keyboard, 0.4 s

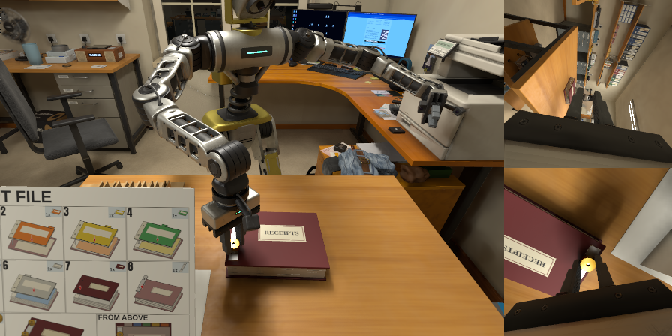R -37 458 402, 1 100 0, -76 0 -65, 26. L 574 339 793, -44 11 -89, -9 -99 -8, 19. Base. Camera 1327, 0 55 84, 100 -1 0

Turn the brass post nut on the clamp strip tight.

R> e32 x26
